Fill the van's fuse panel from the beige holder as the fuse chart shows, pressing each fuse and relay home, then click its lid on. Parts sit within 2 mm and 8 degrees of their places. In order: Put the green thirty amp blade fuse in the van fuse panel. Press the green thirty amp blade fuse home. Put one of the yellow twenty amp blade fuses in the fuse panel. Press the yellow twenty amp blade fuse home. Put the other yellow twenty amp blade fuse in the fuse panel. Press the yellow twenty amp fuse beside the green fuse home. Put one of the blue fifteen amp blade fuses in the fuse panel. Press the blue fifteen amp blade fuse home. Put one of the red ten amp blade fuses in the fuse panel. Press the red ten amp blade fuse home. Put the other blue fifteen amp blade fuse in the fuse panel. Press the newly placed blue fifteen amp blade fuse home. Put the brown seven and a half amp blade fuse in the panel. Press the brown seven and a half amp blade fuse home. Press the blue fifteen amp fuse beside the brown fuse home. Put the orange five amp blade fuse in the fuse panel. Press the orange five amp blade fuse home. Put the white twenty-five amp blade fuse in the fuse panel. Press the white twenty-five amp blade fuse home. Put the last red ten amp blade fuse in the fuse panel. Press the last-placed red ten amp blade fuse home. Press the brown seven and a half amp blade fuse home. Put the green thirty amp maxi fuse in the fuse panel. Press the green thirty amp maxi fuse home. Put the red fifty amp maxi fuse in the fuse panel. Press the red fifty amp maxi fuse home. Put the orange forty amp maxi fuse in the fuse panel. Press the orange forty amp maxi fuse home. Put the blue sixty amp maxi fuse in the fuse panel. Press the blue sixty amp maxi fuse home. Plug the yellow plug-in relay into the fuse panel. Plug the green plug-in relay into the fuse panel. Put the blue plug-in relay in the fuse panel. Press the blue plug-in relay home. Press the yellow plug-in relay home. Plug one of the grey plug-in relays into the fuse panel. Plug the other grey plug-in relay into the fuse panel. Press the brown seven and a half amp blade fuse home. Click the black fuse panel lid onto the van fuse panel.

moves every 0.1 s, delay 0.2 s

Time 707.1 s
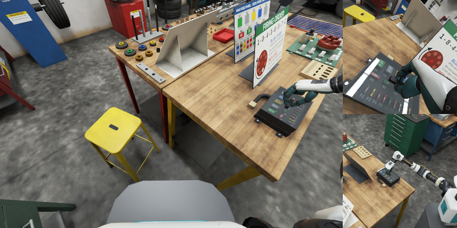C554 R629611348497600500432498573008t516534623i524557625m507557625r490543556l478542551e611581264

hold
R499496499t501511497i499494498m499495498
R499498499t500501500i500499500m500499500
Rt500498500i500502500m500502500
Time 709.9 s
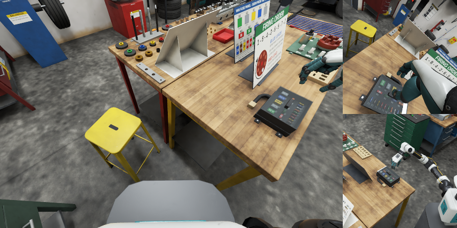C554 R615574336497600500432498573042t515518624i524575625m506575625r490540566l478539559e622560250

hold
hold
hold
hold
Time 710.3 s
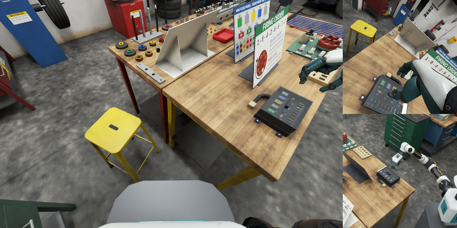C554 R616574336497600500432498573042t515518624i524575625m506575625r490540566l478539559e622560250

done
